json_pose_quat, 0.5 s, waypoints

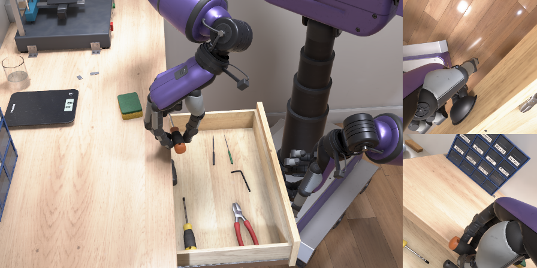R 757 -34 945, 1 0 -100, 77 -64 1, 25, tips 26 54 218, 42 105 219, 11 105 219, -18 75 98, -39 73 89. L 562 159 752, 42 -85 -31, 31 -19 93, 0, tips 113 -168 139, 39 -118 171, 8 -121 181, -18 -76 113, -41 -65 95. Camera 1478 670 1886, -56 -48 -68, -64 76 0
{"right": {"position": [0.757, -0.034, 0.945], "rotation": [0.002, 0.907, 0.422, 0.004], "gripper": 0.025, "thumb": [0.026, 0.054, 0.218], "index": [0.042, 0.105, 0.219], "middle": [0.011, 0.105, 0.219], "ring": [-0.018, 0.075, 0.098], "little": [-0.039, 0.073, 0.089]}, "left": {"position": [0.562, 0.159, 0.752], "rotation": [0.580, 0.768, 0.261, 0.080], "gripper": 0.000, "thumb": [0.113, -0.168, 0.139], "index": [0.039, -0.118, 0.171], "middle": [0.008, -0.121, 0.181], "ring": [-0.018, -0.076, 0.113], "little": [-0.041, -0.065, 0.095]}}

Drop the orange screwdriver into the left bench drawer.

{"right": {"position": [0.716, 0.034, 0.884], "rotation": [0.004, 0.909, 0.416, 0.000], "gripper": 0.011, "thumb": [0.027, 0.079, 0.211], "index": [0.040, 0.094, 0.215], "middle": [0.010, 0.094, 0.214], "ring": [-0.018, 0.075, 0.097], "little": [-0.038, 0.073, 0.089]}, "left": {"position": [0.503, 0.183, 0.691], "rotation": [0.592, 0.749, 0.275, 0.115], "index": [0.040, -0.118, 0.172], "middle": [0.008, -0.122, 0.181], "ring": [-0.019, -0.076, 0.114], "little": [-0.041, -0.065, 0.096]}}
